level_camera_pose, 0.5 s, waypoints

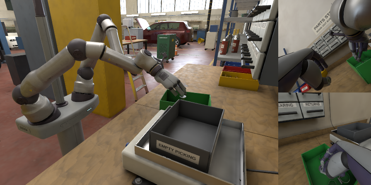R 203 305 718, 62 76 19, 31 -1 -95, 5, tips 16 40 136, 24 64 138, 6 59 136, -11 28 76. L 115 259 918, 72 64 -26, -61 77 19, 29, tips 17 -29 136, 25 -75 138, 6 -74 138, -11 -30 88. Camera 391, -1 39 92, 100 2 0
R551576429562576519531499405005t500500500i500500500m500500500r500500500 L529565480572564474439577519029t500500500i500500500m500500500r500500500

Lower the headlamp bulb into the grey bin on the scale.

R544555414561577519530500404000t501503500i500497499r500500501 Lt500501501i500500501
